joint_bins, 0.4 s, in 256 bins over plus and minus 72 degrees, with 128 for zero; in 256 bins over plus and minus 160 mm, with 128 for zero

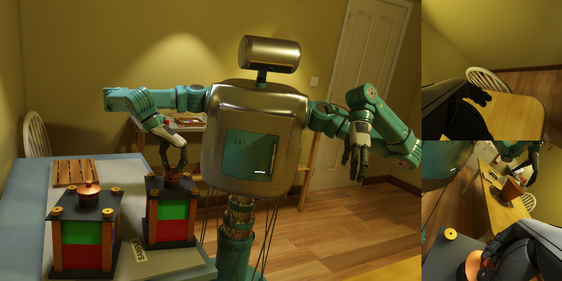R joints 85 68 -69 113 116 -71 -47, 415 -224 1025, 3 4 -100, 1 100 4, 11, tips 15 32 124, 24 58 126, 6 57 125. L joints 61 64 -16 143 76 -110 58, 379 285 1100, 0 0 -100, -100 0 0, 96, tips 15 12 123, 21 -106 124, 4 -106 125. Torso joints 287. Base. Camera 1240 -11 1384, -95 -12 -29, -16 98 11

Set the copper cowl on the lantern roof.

130 128 130 128 130 126 129 129 128 113 129 128 144 128 128 145 128 128 128 128 128 128 128 128 255 128 128 128 128 128 128 128 128 128 128 128 128 128
